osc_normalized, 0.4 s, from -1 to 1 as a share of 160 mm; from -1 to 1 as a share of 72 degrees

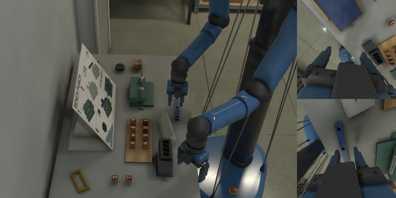R 272 -180 37, 0 -1 -100, 72 -70 0, 44. L 594 215 198, 0 0 -100, 0 -100 0, 94. Base. Camera 1353 772 1430, -50 -52 -69, -75 66 4

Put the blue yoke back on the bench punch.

[-0.014, 0.059, -0.025, 0.003, 0.000, -0.004, 0.05, 0.000, 0.000, 0.000, 0.000, 0.000, 0.000, -1.00, 0.000, 0.000, 0.000]
